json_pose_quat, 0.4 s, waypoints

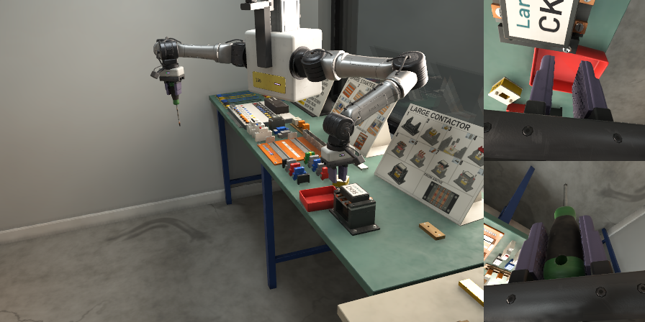R 419 -241 314, 0 0 -100, 48 -87 0, 31. L 307 564 135, 0 0 -100, 92 -39 0, 22. Base. Camera 1296 1376 763, -55 -73 -40, -78 62 -7
{"right": {"position": [0.419, -0.241, 0.314], "rotation": [0.001, 0.968, 0.250, 0.001], "gripper": 0.031}, "left": {"position": [0.307, 0.564, 0.135], "rotation": [0.000, -0.834, -0.551, -0.002], "gripper": 0.022}, "base": [0.000, 0.000, 0.000]}

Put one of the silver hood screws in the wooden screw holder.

{"right": {"position": [0.419, -0.241, 0.315], "gripper": 0.000}, "left": {"position": [0.308, 0.564, 0.102], "rotation": [0.000, -0.835, -0.551, -0.003]}}
